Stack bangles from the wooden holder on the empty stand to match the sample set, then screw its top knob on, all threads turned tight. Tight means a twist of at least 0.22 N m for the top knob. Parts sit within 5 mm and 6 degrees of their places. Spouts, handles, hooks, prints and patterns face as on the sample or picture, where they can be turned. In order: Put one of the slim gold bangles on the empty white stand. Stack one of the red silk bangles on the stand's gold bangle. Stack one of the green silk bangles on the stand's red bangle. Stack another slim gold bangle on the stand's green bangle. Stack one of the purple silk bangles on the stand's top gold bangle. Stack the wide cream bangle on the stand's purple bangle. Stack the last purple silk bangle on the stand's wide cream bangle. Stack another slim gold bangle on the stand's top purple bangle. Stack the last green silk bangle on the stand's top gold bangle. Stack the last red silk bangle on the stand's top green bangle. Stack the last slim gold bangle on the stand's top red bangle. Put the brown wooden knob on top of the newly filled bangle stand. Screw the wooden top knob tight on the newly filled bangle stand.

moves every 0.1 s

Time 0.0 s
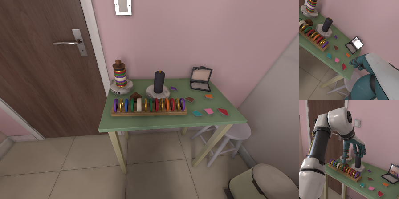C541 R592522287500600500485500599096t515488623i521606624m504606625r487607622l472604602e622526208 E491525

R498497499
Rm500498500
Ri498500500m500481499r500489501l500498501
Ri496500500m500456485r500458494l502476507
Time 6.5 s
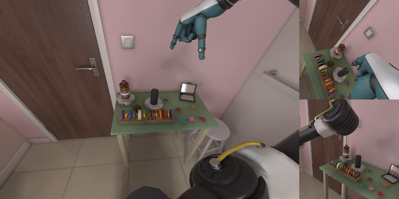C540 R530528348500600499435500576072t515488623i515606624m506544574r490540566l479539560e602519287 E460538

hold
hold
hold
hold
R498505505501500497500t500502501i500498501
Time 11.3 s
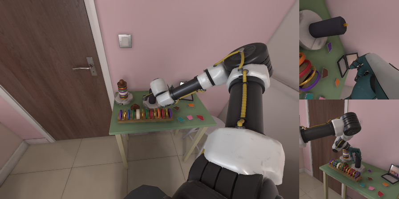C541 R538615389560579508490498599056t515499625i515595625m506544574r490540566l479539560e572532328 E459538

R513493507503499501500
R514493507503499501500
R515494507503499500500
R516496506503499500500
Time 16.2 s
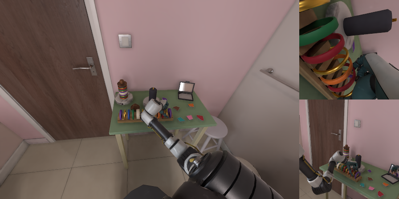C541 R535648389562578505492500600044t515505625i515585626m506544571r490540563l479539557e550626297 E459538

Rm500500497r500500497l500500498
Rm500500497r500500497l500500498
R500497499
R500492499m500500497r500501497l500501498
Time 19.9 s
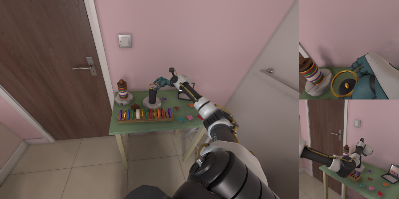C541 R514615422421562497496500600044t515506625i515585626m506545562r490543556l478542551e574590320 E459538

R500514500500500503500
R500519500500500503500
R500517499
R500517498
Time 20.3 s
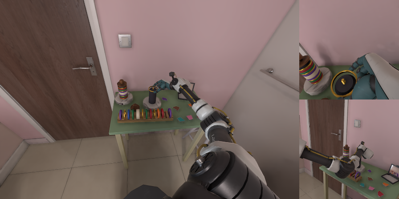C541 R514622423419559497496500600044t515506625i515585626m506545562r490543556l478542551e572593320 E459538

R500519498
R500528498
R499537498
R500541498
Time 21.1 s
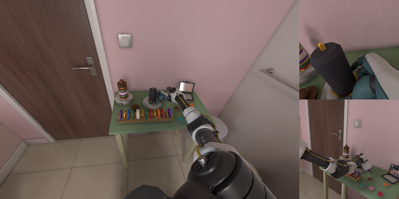C541 R514648423419559497496500600044t515506625i515585626m506545562r490543556l478542551e559601321 E459538

hold
hold
hold
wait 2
R500497497
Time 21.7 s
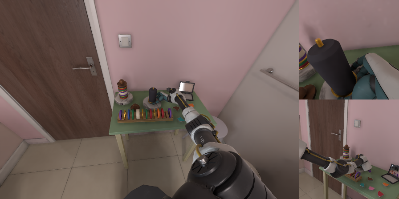C541 R514650423419559497496500600044t515506625i515585626m506545562r490543556l478542551e558601322 E459538

hold
hold
hold
R500498498t500504500i500496500
R500499498t499500500i500499500
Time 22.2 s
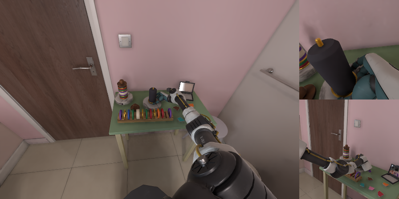C541 R514650423419559497496499600045t515505625i514585626m506545562r490543556l478542551e559601321 E459538

Rt500498500i500502500
Rt500496500i500504500
R500496498t500493500i500509500m500499503r500499502l500499502
R501494498t500495500m500499507r500496503l500498504
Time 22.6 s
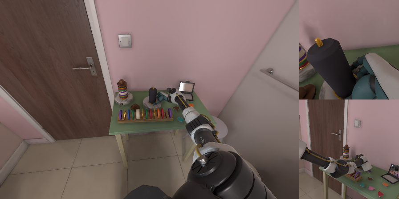C541 R514650423419559497496499600054t515499625i514593626m506544564r490542557l478541552e558601321 E459538

R506489498t500498500m500498507r500499505l500499503
R512484498m500500507r500499503l501499505
R516480498501500494500m500500505r500501505
R517478498501499486500l501499504
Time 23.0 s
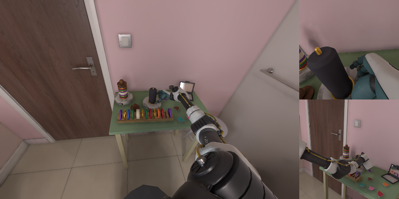C541 R519645423423564497496499600056t515498625i514595626m506543573r490541563l479539558e563599320 E459538

R515477498501499482500m500500502
R513479497501500481500r500500502
R511480494502500480500
R510481490502500479500r500499501
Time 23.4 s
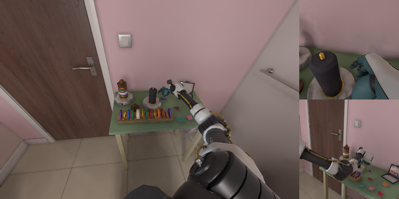C541 R526638422443582498495498600056t515498625i514595626m506543574r490541565l479539560e570597318 E459538

R508483485501499479500r500499501
R506486481501499480500
R502490479501499480500
R499492477501500480500
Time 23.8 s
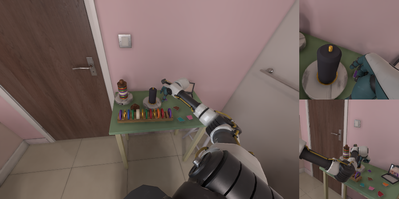C541 R528634415469595499494499600056t515498625i514595626m506543574r490540566l479539560e577594316 E459538

R497494476501500480500
R497495476501499480500
R496496477501499480500
R496497477501499480500
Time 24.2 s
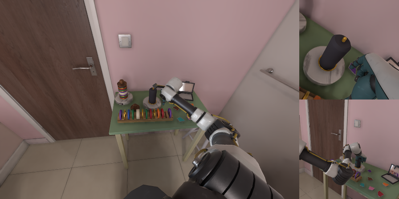C541 R528632406497600501493498600056t515498625i514595626m506543574r490540566l479539560e576598313 E459538

R496496477501499480500
R496496476501499479500
R496497476501500479500
R496498476501500479500
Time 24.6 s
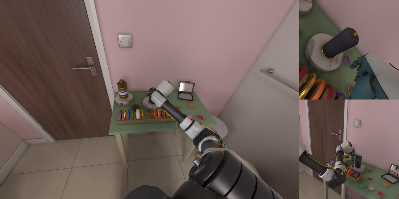C541 R528631398522597503492499600056t515498625i514595626m506543574r490540566l479539560e566609310 E459538

R496499477501499480500
R496501477501499480500
R497505479501500480500
R497507483501500482500
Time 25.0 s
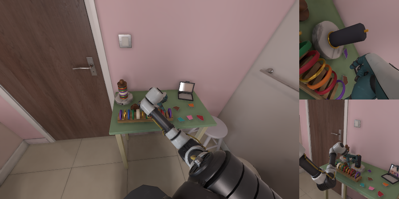C541 R528633388551586505491499600056t515498625i514595626m506543574r490540566l479539560e551621304 E459538

R498508490500500486500
R498506497500500490500
R499503500
R500500500501500498500
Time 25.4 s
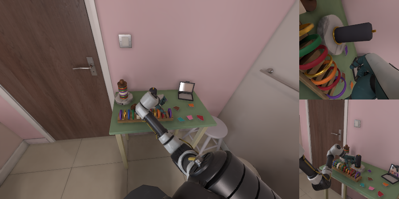C541 R528635387561579505491500600056t515498625i514595626m506543574r490540566l479539560e543625300 E459538

hold
hold
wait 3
R499499499
hold
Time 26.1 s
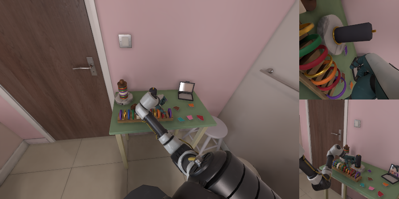C541 R528635387561579505491500600056t515498625i514595626m506543574r490540566l479539560e543625300 E459538

hold
hold
R500509499i501499500
R500519500t501505501i501494501m500500498r500500498l500501499
R500525501t501500500i500499500m500501500r499500500l500501500
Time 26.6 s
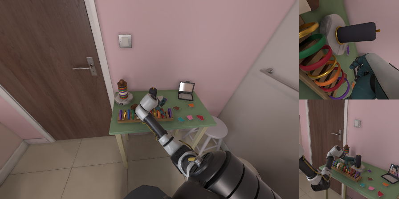C541 R528639387561579505491500600054t515499625i515593626m506543574r490540565l479539559e543626298 E459538

R499523502t500504500i500496500m500500499r500500499l500500499
R499518501t500498500i500501500m500500501r500500501l500500501
R499510499t500504500i500496500m500500499r500500499l501500499
R500503499t500499500i500499500m500500501r500500501l501500501
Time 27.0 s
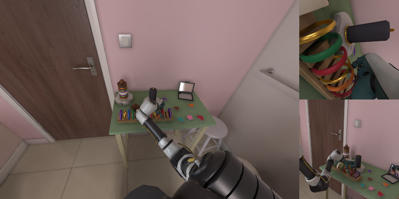C541 R528647388561579505491500600051t515501625i515591626m506544574r490540565l479539559e542627296 E459538

Rt500504500i500495500m500500499r500500499l500500499
Rt500498499i500504499m500500501r500500501l500500501
hold
hold
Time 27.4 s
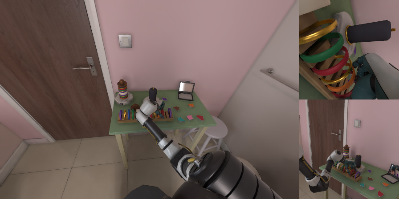C541 R528648388561579505491500600051t515501624i515592625m506544574r490540566l479539560e542628296 E459538

Rt500510500i500494500
hold
Rt500505500i500494500
Ri500496500
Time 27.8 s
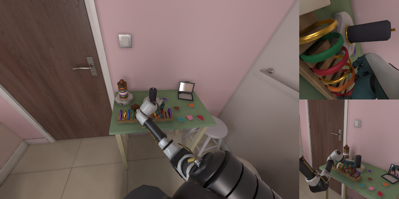C541 R528648388561579505491500600044t515507624i515588625m506544574r490540566l479539560e542628296 E459538

Rt500507500i501490500m500500498r500500498l500500498
Rt500515500i501485500m500500497r500500497
R500495499t501517499i501484500m500500497r500500497l501500497
R500490499t501518499i501483499m500500497r500500497
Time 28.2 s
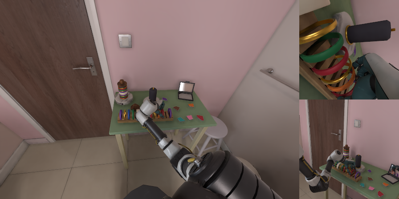C541 R528647388561579505491500600043t515507625i515586625m506544571r490540563l479539558e542627296 E459538

R500482498m500500497r500500497l501501497
R499475496m500500497r500500497
R500469497499500503500m500500497r500500497l500500498
R501466500499501509500m500500497r500501497l500500498
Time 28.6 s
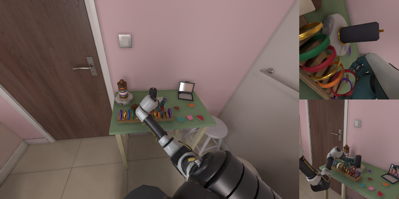C541 R528639387560580505491500600042t515508625i515586625m506544568r490540560l479540554e543626299 E459538

R503466504500501515500
R503468507500502518500m500500497r500501498l500501498
R502470511500501520500
R500472515500500520500
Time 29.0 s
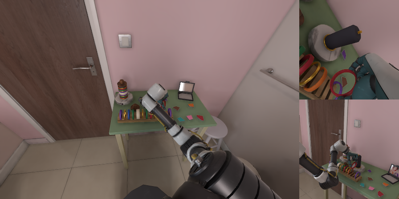C541 R528628390543590504493499600042t515508625i515586625m506544565r490541557l478541552e556617308 E459538

R499474518500499520500m500501498r500501499l500501499
R499474519500500521500
R499472520501501521500
R500470521502503520500r499501499
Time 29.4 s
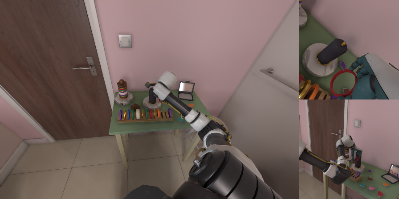C541 R527617399512599505494496600043t515508625i515586625m506545562r490542556l478542551e573599315 E459538

R500474523503503520500
R499481527502502521500
R498489528501501521500
R496496527500499521500
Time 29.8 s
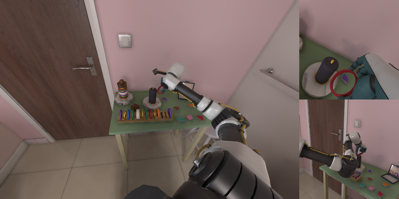C541 R525609410484599506499493600043t515508625i515586625m506545562r490542556l478542551e581585318 E459538

R496499522499498520500
R496499518498498520500
R496499514498498519500
R495500512498498520500
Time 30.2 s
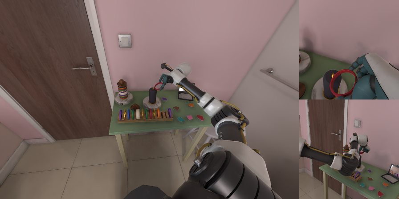C541 R523609418457590503498496600043t515508625i515586625m506545562r490542556l478542551e580584319 E459538

R493503510497498520500
R491506509497499520500
R488509506498499519500
R488511504498500518500
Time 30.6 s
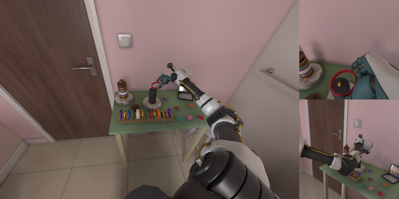C541 R518612422434575498496499600043t515508625i515586625m506545562r490542556l478542551e577586320 E459538

R488511501498500516500
R491508499499500511500
R494504498500500506500
hold
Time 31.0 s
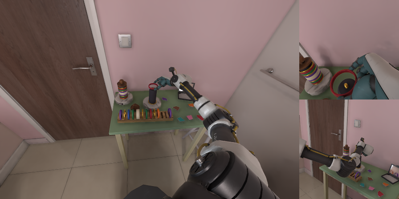C541 R514615422422562497496500600043t515508625i515586625m506545562r490542556l478542551e574590320 E459538

R499498498500500501500t503517499r500501500
hold
hold
hold
